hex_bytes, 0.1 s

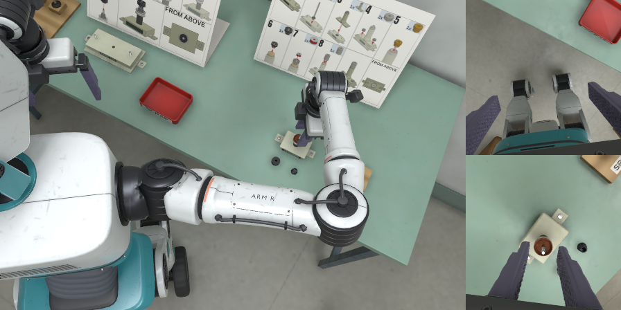R 246 956 418, 0 100 0, 2 0 -100, 40. L -319 759 409, 0 100 0, 99 0 14, 128. Base. Camera 1044, 6 94 35, 100 -6 0

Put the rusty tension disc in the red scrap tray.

7F67FF84D7F97F68AAAF3800800800800800800000800800800
